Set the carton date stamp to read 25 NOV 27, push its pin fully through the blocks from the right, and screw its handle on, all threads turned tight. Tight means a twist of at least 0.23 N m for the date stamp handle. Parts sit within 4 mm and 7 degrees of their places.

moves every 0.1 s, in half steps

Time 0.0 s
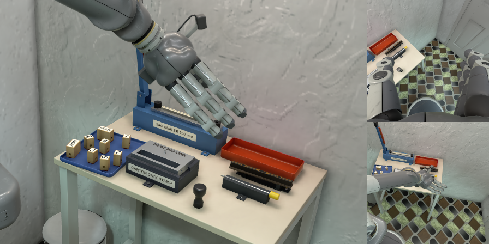C528 R524623504572568514520500402152t500408676i530590678m500590678r470590678e383542476

hold
B505500499
B518500497
B533500494
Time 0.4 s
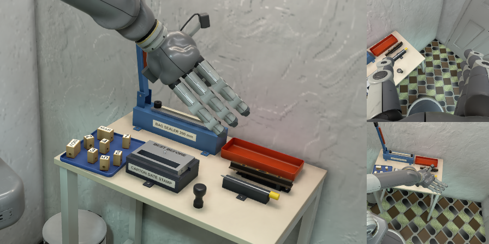C528 R527622506572568514519500402152t500408676i530590678m500590678r470590678e385542478

B540500492
B537500492
B526500494
hold
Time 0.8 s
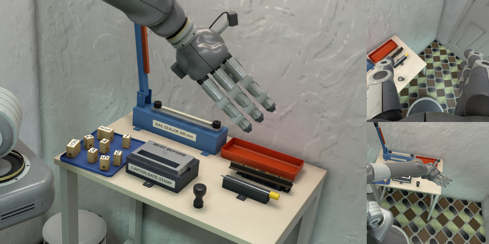C528 R540623513572568512517500401152t500408676i530590678m500590678r470590678e397542488

hold
hold
hold
hold
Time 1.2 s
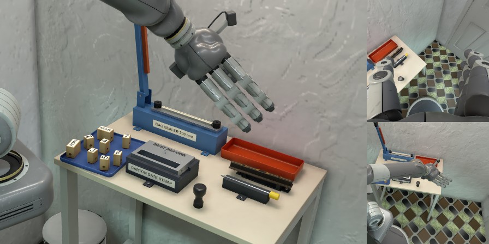C528 R539623512572568513517500401152t500408676i530590678m500590678r470590678e397542488

hold
hold
Ri500501500r500501500
Ri500508497r500508497
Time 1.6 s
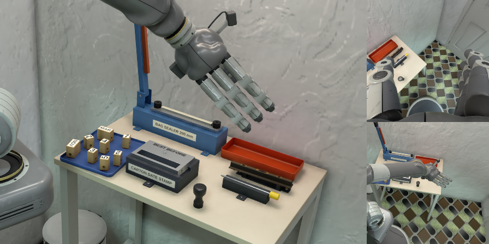C528 R539623512572568513517500402152t500408676i530591678m500590678r470591678e397542488

Ri500517491r500517491
Ri500528483r500528483
hold
Ri500517487r500517487
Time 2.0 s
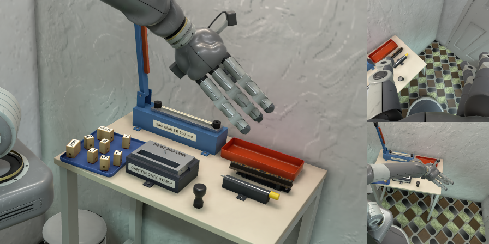C528 R539623512572568513517500402152t500407676i530618663m500590678r470618663e397542488

Ri500509493r500509493
hold
hold
R502500502496498498500t500506500m500494500
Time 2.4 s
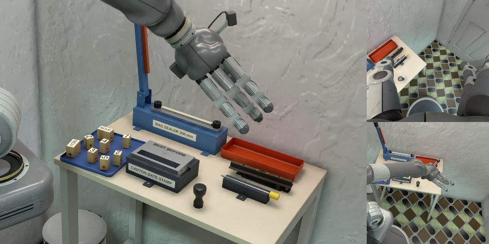C528 R539623512572568513517500402152t500408676i530625657m500590678r470625657e397542488

R502502506490494499500t500512500m500488500
R505504510480488498500t500511500m500489500
R507506515470482497500t500510499m500490499
R506510522461478495500t500508499m500489499
